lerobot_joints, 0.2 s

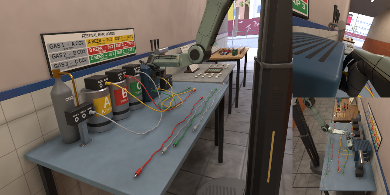R joints 25 16 73 -54 -65 103, 566 -406 962, 32 -36 -88, -32 -91 26, 0, tips 14 42 127, 26 68 131, 8 54 75, -14 52 67. Torso joints 838. Base. Camera 130 1064 1309, 32 -90 -31, -95 -31 -9
{"j1.pos": 25.4, "j2.pos": 15.6, "j3.pos": 72.5, "j4.pos": -53.8, "j5.pos": -64.7, "j6.pos": 103.1, "grip.pos": 0, "thumb_x.pos": 14.3, "thumb_y.pos": 41.6, "thumb_z.pos": 126.6, "index_x.pos": 26.0, "index_y.pos": 67.9, "index_z.pos": 130.7, "middle_x.pos": 8.3, "middle_y.pos": 53.8, "middle_z.pos": 75.2, "ring_x.pos": -13.8, "ring_y.pos": 52.4, "ring_z.pos": 66.5, "t1.pos": 838.3, "forward.pos": 0.0, "left.pos": 0.0, "turn_left.pos": 0.0}

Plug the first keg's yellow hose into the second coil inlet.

{"j1.pos": 25.1, "j2.pos": 16.3, "j3.pos": 71.8, "j4.pos": -53.9, "j5.pos": -64.5, "j6.pos": 103.3, "grip.pos": 0, "thumb_x.pos": 24.6, "thumb_y.pos": 63.4, "thumb_z.pos": 115.6, "index_x.pos": 29.0, "index_y.pos": 47.0, "index_z.pos": 116.6, "middle_x.pos": 8.3, "middle_y.pos": 53.7, "middle_z.pos": 75.4, "ring_x.pos": -13.8, "ring_y.pos": 51.9, "ring_z.pos": 67.1, "t1.pos": 838.4, "forward.pos": 0.1, "left.pos": 0.0, "turn_left.pos": 0.0}
